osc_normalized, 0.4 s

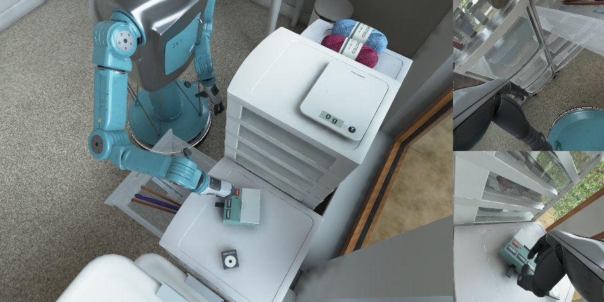R 586 -374 712, -4 -3 -100, 88 48 -5, 6, tips 18 32 106, 18 62 107, 6 44 74. L 276 -6 543, -40 0 -92, -92 0 40, 96, tips 15 12 123, 21 -106 124, 4 -106 125. Camera 760 -630 1627, -23 39 -89, 83 56 3

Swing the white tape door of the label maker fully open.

[-0.001, -0.003, -0.005, -0.002, -0.005, 0.011, 0.86, 0.000, 0.000, 0.000, 0.000, 0.000, 0.000, 0.000, 0.000, 0.000, -0.036, -0.006, -0.231, 0.011, 0.065, 0.000, -1.00, 0.000, 0.000, 0.000, 0.000, 0.000, 0.000, 0.000, 0.000, 0.000]
